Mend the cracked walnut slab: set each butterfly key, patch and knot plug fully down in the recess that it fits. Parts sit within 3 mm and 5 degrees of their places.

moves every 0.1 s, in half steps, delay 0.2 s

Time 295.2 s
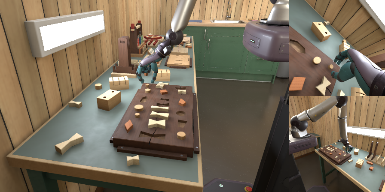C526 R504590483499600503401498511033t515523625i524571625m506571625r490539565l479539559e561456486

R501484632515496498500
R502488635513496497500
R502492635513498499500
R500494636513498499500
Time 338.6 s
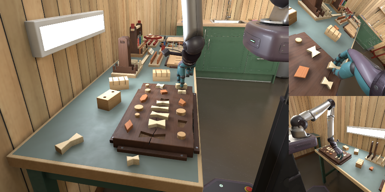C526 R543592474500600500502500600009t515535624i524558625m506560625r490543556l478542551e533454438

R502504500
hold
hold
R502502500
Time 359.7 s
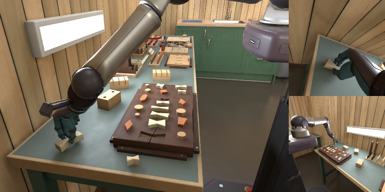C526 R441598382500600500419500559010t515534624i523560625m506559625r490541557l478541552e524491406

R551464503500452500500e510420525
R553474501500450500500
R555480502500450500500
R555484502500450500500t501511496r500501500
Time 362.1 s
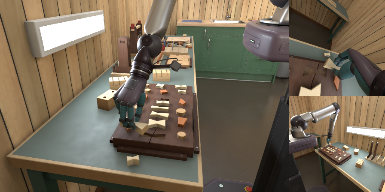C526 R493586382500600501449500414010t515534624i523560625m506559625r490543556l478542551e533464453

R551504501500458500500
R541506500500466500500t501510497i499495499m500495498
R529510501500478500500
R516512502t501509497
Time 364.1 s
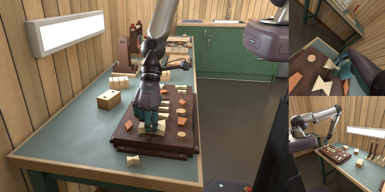C526 R506589382500600500484500401011t515534624i523560625m506559625r490543556l478542551e533469459

R504510501
R504508501t501512496i500495498m500494497
R501508502i500494498
Rt501513496
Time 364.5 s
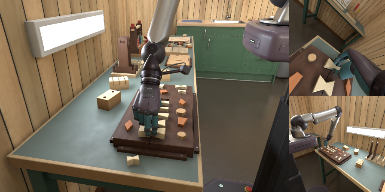C526 R506592382500600500483500401011t515534624i523560625m506559625r490543556l478542551e532471459

Rt501514496m499494498
R502500500
Rm499493497
Rt501512496m500493497
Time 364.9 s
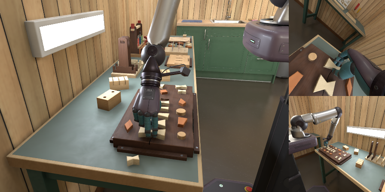C526 R506593382500600500483500401010t515534624i524560625m506559625r490543556l478542551e532473459

hold
Rt501511497i499495499m500494498
Rt501510497
Rm499495498
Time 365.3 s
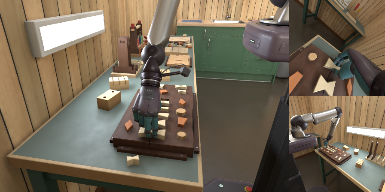C526 R506594382500600500483500401010t515534624i524560625m506559625r490543556l478542551e532473459

R502500500t500509498
R502502500t500508498i499496499m500496498
R502504500t500507498
Rt500504499i500498499m500498499
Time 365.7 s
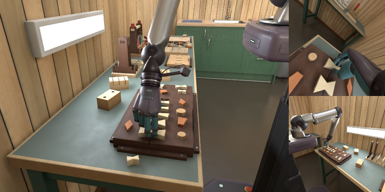C526 R506594382500600500483500401011t515534624i524560625m506559626r490543556l478542551e532473459

Rt500501500i501500500m499500500
Rt500498500i500502500m499502500
Rt500496500i500504500m500504500
Rt500494500i500506500m500508500r500499502l500499501
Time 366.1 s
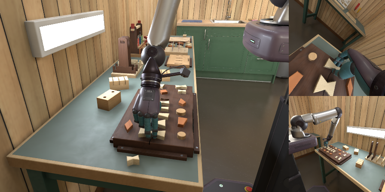C526 R506594382500600500483500401012t515533625i524560625m506559626r490543556l478542551e532473459

Ri500505500m500506500r500500504l501498505
Rm500503500r500499504l500499503
Rt500499500r500499503l501498505
R501498502t500498500i500501500m501501500r500497504l500500503
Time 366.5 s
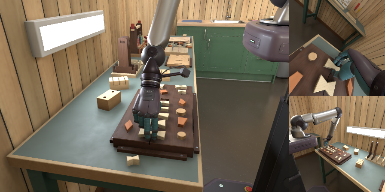C526 R506594382500600500483500401024t515527625i524566625m506566626r490542558l478541553e532473459

Rr500498504
R500490500t500499500l500500502
R499476498499498498500r500500502e501478488
R489466485498492493500r500500502e497470472
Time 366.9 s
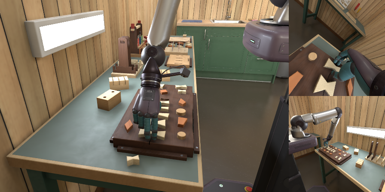C526 R506594382500600500483500401027t515525625i524567625m506567626r490540563l478540557e532473459

R475466467497482487500l501500501e486480451
R460474446499474481500e473502429
R447484433500468475500l501499501
R445494426501468473500
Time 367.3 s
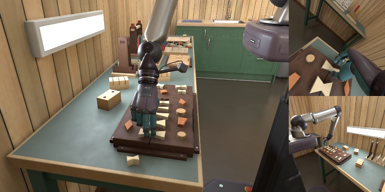C526 R505590380503600499487500401027t515525625i524567625m507568626r490540566l478540559e531470455

R445500426500468475500
R454508437501474480500
R469518453502480486500
R482522473501488490500
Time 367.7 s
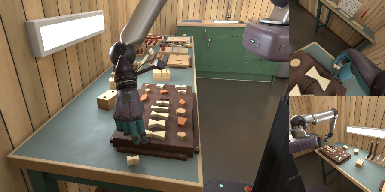C526 R496589368517599501505500400027t515525625i524567625m507568626r490540566l479539560e525475440

R493520488
R497514497
hold
R502502500
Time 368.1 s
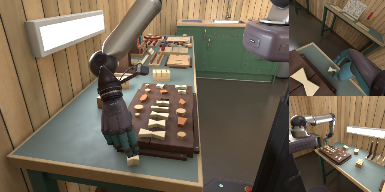C526 R492592362524597503514500401027t515525625i524568625m507568626r490540566l479539560e523484431

hold
hold
R502512500
R502528500t500502500i500499500m500499500
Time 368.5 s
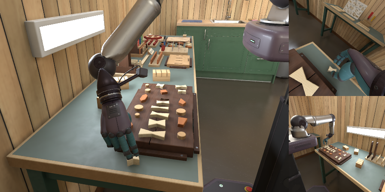C526 R492593362524597503514500401027t515525625i524568625m507568626r490540566l479539560e522486430

R504542501t501506499i499497499m500497499r500501499l500500499
R503544503t500505500i500496500m500496500r500501500l500501500
R501536502t500504499i500498500m500498499
R501526502t500501500i500498500m500498500
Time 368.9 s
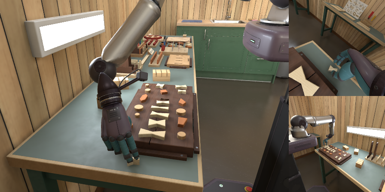C526 R492597362524597503514500401024t515527624i524566625m507567625r490540566l479539560e522489429

R501514502t500504499m500497499
Rt500498500i500501500m500501500l500499500
Rt500504499i500497499m500498499r500500499l500499499
Rt500502501i500496500m500496501r500499500l500499500
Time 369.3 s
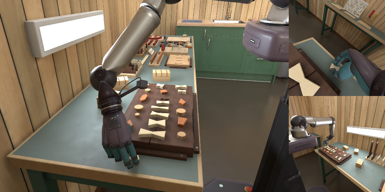C526 R492602362524597503514500401017t515531624i524563625m507563625r490541566l479540560e522493429

Rt500502501m500496501
Rt500502501i500497501m500496501
Rt500501499i500501500m500499499
Rt501508497i499498499m499497498r500501498l501501498
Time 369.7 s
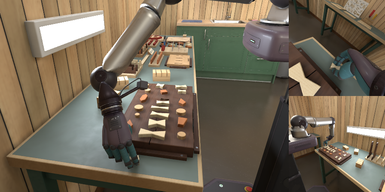C526 R492602362524597503514500401012t515533624i524560625m507560625r490540566l478539560e522493429

Rt501513496i499495498m499495497r500500497
Rt501513496i499494498r500500497l501501497
Ri499493497m500493497r500500497
Ri499492497r500500497l501500498
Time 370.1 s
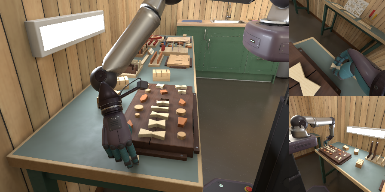C526 R492602362524597503514500401009t516536623i523560625m506559625r490540564l479539558e522493429

Rt501512496i499493498r500500497l500500498
Rr500500497l500500498
hold
Rr500501497l500501498
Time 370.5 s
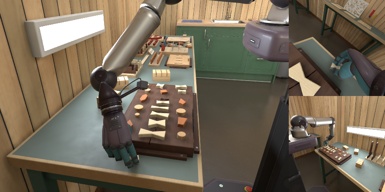C526 R492602362524597503514500401008t515536624i523559625m507559625r490540561l479540555e522493429

R502488500
R503472503
R507446514500502500500t500512496r500501499l500501498
R514424533500504500500
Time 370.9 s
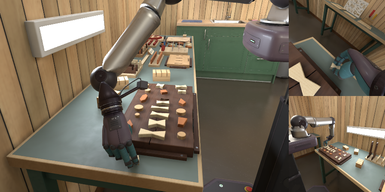C526 R492602362524597503514500401008t515536624i523559625m507559625r490541558l478541553e522493429

R522416559500510500500
R533426589500514500500r499501499
R541444612500516500500
R546462625498518500500
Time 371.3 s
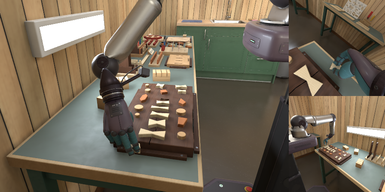C526 R493592366524597503512500401008t515536624i523559625m507559625r490541557l478542551e523483434

R549476630498518500500
R550486633498518500500
R550492635500518500500
R550496635500516498500
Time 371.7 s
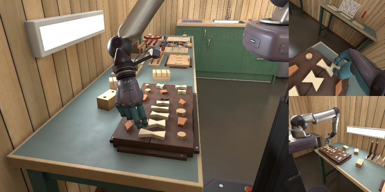C526 R500584385524597500502499400008t515536624i523559625m507559625r490542556l478542551e530472452

R550498635500516498500
R550500635499516498500e565482585
R550502635498518500500
R550504633500518500500
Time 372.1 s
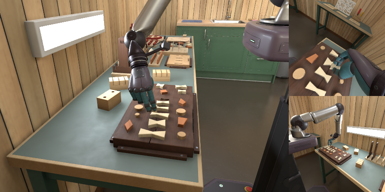C526 R507584406524597497492499400008t515536624i523559625m507559625r490542556l478542551e539467469

R549506630500516500500
R546508625500514500500
R540512609500514500500
R532518583
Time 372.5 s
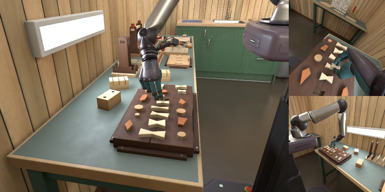C526 R515584428524597494482498402008t515536624i523559625m507559625r490542556l478542551e551464482

R521520553500506498500
R512518526
R504514509
hold
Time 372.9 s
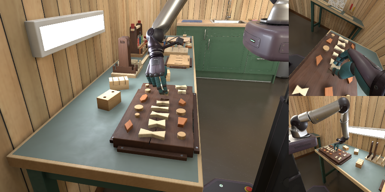C526 R521587444523597492476498403008t515536624i523559625m507559625r490542556l478542551e560466490

hold
hold
hold
hold
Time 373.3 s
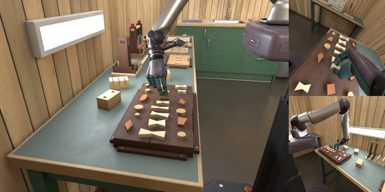C526 R521589445524597492476499403008t515536624i523559625m507559625r490542556l478542551e560467491

hold
R501498496
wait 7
R504508501498504500500
R504514501496506499500
R504520501
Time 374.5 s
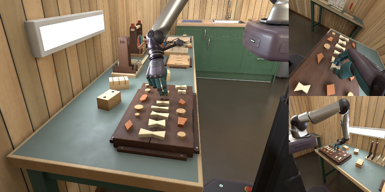C526 R521588445524597492476499403008t515536624i523559625m507559625r490542556l478542551e559467490

R502520499
R502516499
R500512498
R502508500
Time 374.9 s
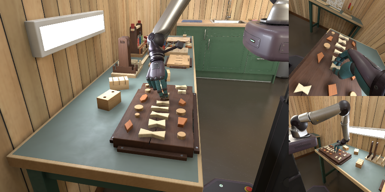C526 R521591445524596490473497404008t515536624i523559625m507559625r490542556l478542551e560470492

R502508500
hold
hold
hold
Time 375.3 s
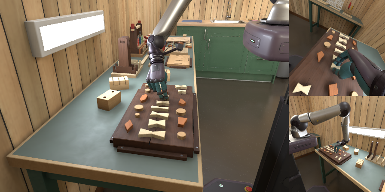C526 R521593445524596490473497404008t515536624i523559625m507559625r490542556l478542551e559472492

hold
R500500498
hold
hold
Rt501509497i499495498m499495498r500501500
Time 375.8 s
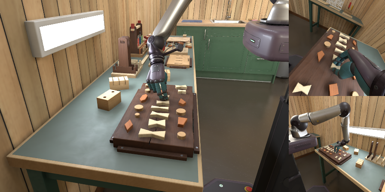C526 R521594445524597490473497404008t515536624i523559625m507559625r490542556l478542551e559472492

Rt500503499i500498499m500498499
Rt500499500i500501500m500501500r500499500
Rt500497500i500503500m500503500r500499500
Rt500496500i500505500m500504500
hold
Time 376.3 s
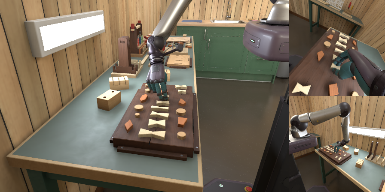C526 R521594445524597490473497404010t515535624i523559625m507559625r490542556l478542551e559472492

Rt500497500m500503500r500499502l500499501
Rr500499506l501498505
Rt500497500i500502500m500503500l500499504
Ri500502501l500499503
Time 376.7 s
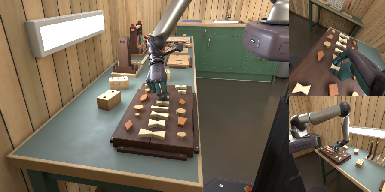C526 R521594445524597490473497404018t515531624i523564625m507563625r490541557l478541551e559472492

R502494500t500498501r500500502l500500502
R500482506r500500502
R496466515501500502500t501493501i500506500m500506501r500500502l501500502
R487444534502500507500t501482500i500518500m500518501r500500502
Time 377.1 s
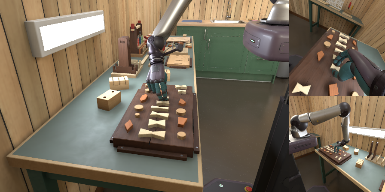C526 R521594445524597490473497404023t514528624i523566626m507566625r490541562l478540556e559472492

R480428553503500511500t500477500i500523500m500523500r500500502l500500502
R474414570505500514500l500500502
R469408579507500514500
R468404583507500514500
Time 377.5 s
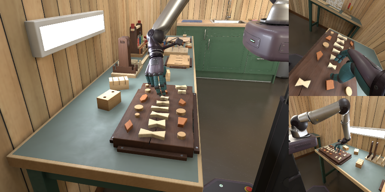C526 R519586449521597491473497404056t515512625i524583626m507583626r490541565l478539558e563466492

R468404585505500512500
R468404585505500512500
R466404584505500512500
R465404586505500514500
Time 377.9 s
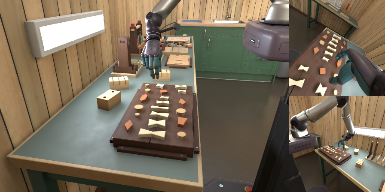C526 R514571463514599494473498404072t515503625i523590626m507591625r490541566l478539559e570456492

R465406586505500514500
R468412585505502512500
R470420577505502512500
R475438564504500509500
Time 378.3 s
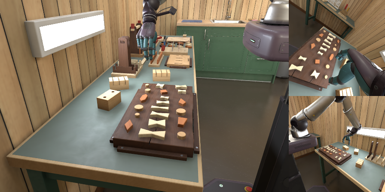C526 R507556477506600497473499404072t515503625i523590626m507591625r490541566l478539559e576450492

R481458549502500507500
R491482529
R497498514501500502500
R500504502
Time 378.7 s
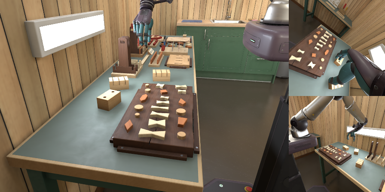C526 R503545489501600499473499404072t515503625i523590626m507591625r490541566l478539559e578448492

hold
hold
hold
hold
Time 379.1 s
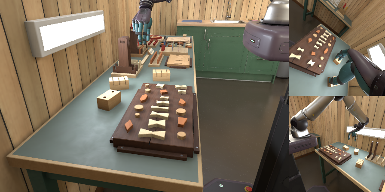C526 R502544491500600500473500404072t515503625i523590626m507591625r490541566l478539559e578449492

hold
hold
hold
hold
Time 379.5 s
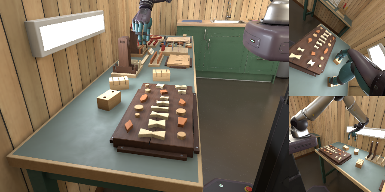C526 R502545491500600500473500404072t515503625i523590626m507591625r490541566l478539559e577449492

hold
hold
hold
hold
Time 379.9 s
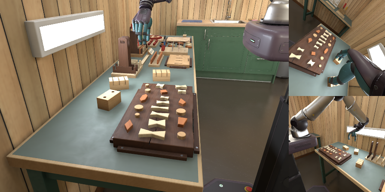C526 R502545491500600500473500404072t515503625i523590626m507591625r490541566l478539559e577449492

done
